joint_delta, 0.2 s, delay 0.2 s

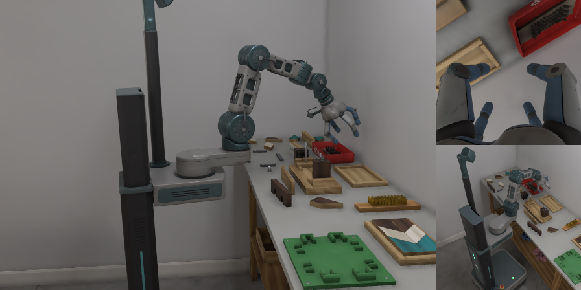R joints -2 -8 10 109 4 27 0, 718 71 1026, 57 4 -82, 81 12 57, 105, tips 0 -62 157, 62 0 157, 0 62 158, -62 0 157. Torso joints 583. Base. Camera -193 -1597 1407, 21 95 -22, 98 -22 -3

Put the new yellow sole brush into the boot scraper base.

R578544419616473419555500t500499500i500500500m500500500r500500500 B500500500
